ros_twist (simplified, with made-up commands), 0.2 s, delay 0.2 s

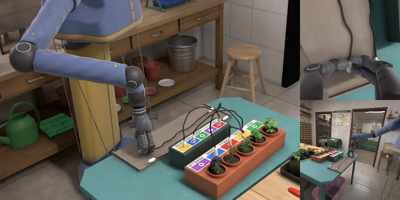R 605 -568 794, 11 -8 -99, 80 -58 14, 4, tips 0 -15 159, 15 9 160, -15 14 160. Base. Camera 1501 -1843 1878, -49 73 -47, 85 52 -7

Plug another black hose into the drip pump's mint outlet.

twist: {linear: {x: -0.001, y: -0.002, z: 0.031}, angular: {x: 0.00, y: 0.00, z: 0.00}}
gripper: {position: 0.000}
thumb: {thumb_x: 0.000, thumb_y: 0.000, thumb_z: 0.000}
index: {index_x: 0.000, index_y: 0.000, index_z: 0.000}
middle: {middle_x: 0.000, middle_y: 0.000, middle_z: 0.000}
cmd_vel: {linear: {x: 0.000, y: 0.000}, angular: {z: 0.00}}
